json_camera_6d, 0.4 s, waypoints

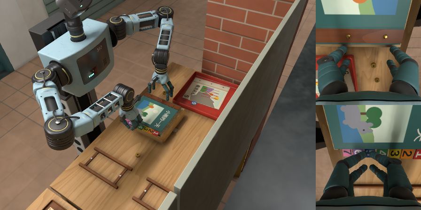R -119 92 1278, 9 63 77, 84 36 -40, 4, tips 18 -10 131, 19 10 131, -19 10 131, -19 -10 131. L 14 -64 1424, -1 76 65, -84 -37 41, 94, tips 19 55 131, 19 -55 131, -19 -55 131, -19 55 131. Base. Camera 1048, -5 -70 -71
{"right": {"position": [-0.119, 0.092, 1.278], "rotation": [0.531, -0.684, 0.500, 0.842, 0.361, -0.401], "gripper": 0.004, "thumb": [0.018, -0.010, 0.131], "index": [0.019, 0.010, 0.131], "middle": [-0.019, 0.010, 0.131], "ring": [-0.019, -0.010, 0.131]}, "left": {"position": [0.014, -0.064, 1.424], "rotation": [-0.548, 0.539, -0.639, -0.836, -0.367, 0.408], "gripper": 0.094, "thumb": [0.019, 0.055, 0.131], "index": [0.019, -0.055, 0.131], "middle": [-0.019, -0.055, 0.131], "ring": [-0.019, 0.055, 0.131]}, "base": [0.000, 0.000, 0.000]}

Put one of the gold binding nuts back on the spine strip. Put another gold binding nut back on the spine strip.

{"right": {"position": [-0.120, 0.074, 1.260], "rotation": [0.531, -0.683, 0.502, 0.842, 0.360, -0.401], "gripper": 0.004, "thumb": [0.019, -0.010, 0.131], "index": [0.019, 0.011, 0.131], "middle": [-0.019, 0.011, 0.131], "ring": [-0.019, -0.010, 0.131]}, "left": {"position": [0.013, -0.081, 1.407], "rotation": [-0.548, 0.541, -0.637, -0.836, -0.367, 0.407], "gripper": 0.094, "thumb": [0.019, 0.055, 0.131], "index": [0.019, -0.055, 0.131], "middle": [-0.019, -0.055, 0.131], "ring": [-0.019, 0.055, 0.131]}, "base": [0.000, 0.000, 0.000]}
